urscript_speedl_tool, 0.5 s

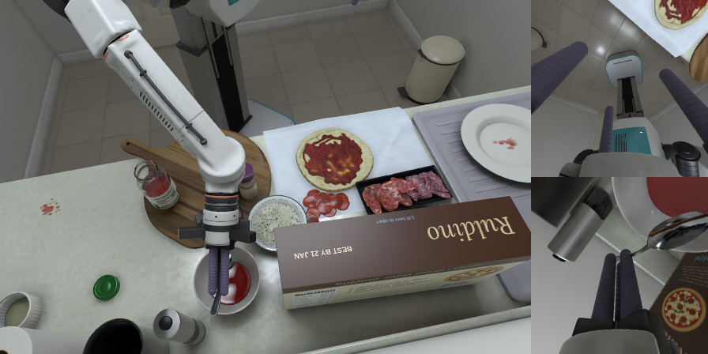R -134 637 128, -7 56 -82, 4 83 56, 9. L 214 435 776, 0 100 0, -57 0 -82, 116. Camera 777, -6 86 51, 100 7 0

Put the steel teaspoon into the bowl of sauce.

speedl(in_tool([0.006, 0.051, 0.072, 0.04, -0.01, 0.00]), a=5) # right
rq_move(255) # right
speedl(in_tool([0.000, 0.000, 0.000, 0.00, 0.00, 0.00]), a=5) # left
rq_move(0) # left
